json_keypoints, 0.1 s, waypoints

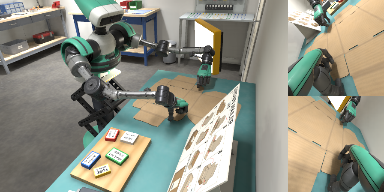R 659 -173 14, 4 10 -99, 16 98 11, 29, tips 16 17 107, 16 77 108, 6 44 74, -10 40 66, -21 39 60. L 658 161 8, 1 -11 -99, -13 99 -11, 29, tips 16 -17 107, 16 -77 107, 6 -44 75, -10 -40 66, -21 -39 59. Base. Camera 972 -897 616, -48 70 -53, 84 54 -5
{"right": {"points": [654.9, -185.5, 133.2, 655.3, -197.3, 11.3, 663.0, -149.3, 16.5], "thumb": [16.3, 16.7, 107.0], "index": [16.0, 77.5, 107.6], "middle": [6.1, 43.8, 74.0], "ring": [-9.7, 39.8, 66.0], "little": [-21.1, 39.2, 59.6]}, "left": {"points": [656.2, 174.2, 127.0, 654.4, 185.3, 5.1, 660.9, 137.5, 10.3], "thumb": [15.6, -17.0, 106.5], "index": [16.0, -77.5, 107.2], "middle": [6.1, -43.6, 74.7], "ring": [-9.7, -39.8, 65.8], "little": [-21.1, -39.3, 59.5]}, "base": [0.0, 0.0, 0.000]}

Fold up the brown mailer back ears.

{"right": {"points": [655.6, -186.0, 129.9, 655.9, -197.8, 8.0, 663.6, -149.8, 13.2], "thumb": [15.7, 16.9, 106.9], "index": [16.0, 77.5, 107.9], "middle": [6.1, 43.8, 73.9], "ring": [-10.0, 40.5, 66.3], "little": [-20.8, 39.2, 59.5]}, "left": {"points": [655.9, 174.3, 124.9, 654.3, 185.5, 3.0, 661.1, 137.5, 8.2], "thumb": [15.5, -16.8, 106.3], "index": [15.9, -77.5, 107.2], "middle": [6.1, -44.0, 74.6], "ring": [-9.8, -39.9, 65.8], "little": [-20.9, -39.4, 59.5]}, "base": [0.2, 0.6, 0.001]}
